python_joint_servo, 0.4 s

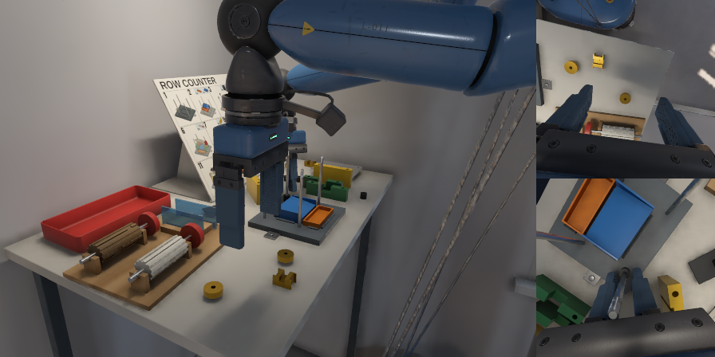R joints -18 14 62 15 -83 60, 436 -41 42, -20 21 -96, 71 70 0, 22. L joints 16 -16 112 0 -96 -15, 329 287 130, 0 0 -100, -3 100 0, 88. Torso joints 831. Base. Camera 129 626 326, 44 -83 -34, -88 -47 2
right.servo_j([-0.309, 0.240, 1.079, 0.266, -1.455, 1.053])
right.gripper.move(0.022)
left.servo_j([0.279, -0.274, 1.955, 0.002, -1.676, -0.254])
left.gripper.move(0.088)
torso.move(0.831)
base.move(0.000, 0.000, 0.000)

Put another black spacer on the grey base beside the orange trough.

right.servo_j([-0.309, 0.177, 1.431, 0.267, -1.732, 1.128])
